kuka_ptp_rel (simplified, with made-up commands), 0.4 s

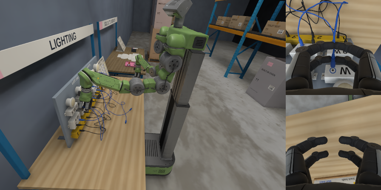R joints 57 -34 72 66 133 131 -4, 272 -484 918, 0 0 -100, 18 98 0, 22, tips 18 -19 131, 18 19 131, -18 19 131, -18 -20 131. L joints 11 11 63 37 48 -130 -54, 608 297 1033, 14 0 -99, 0 100 0, 0, tips 18 6 129, 18 -4 129, -18 -11 129, -18 11 129. Torso joints 795. Base. Camera 289 1011 1636, -6 -84 -54, -100 1 10

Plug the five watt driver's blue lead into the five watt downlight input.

R: GRIP(22.3)
L: PTP_REL {A1 -0.17, A2 2.22, A3 -1.71, A4 -1.06, A5 -0.62, A6 0.92, A7 -0.45}
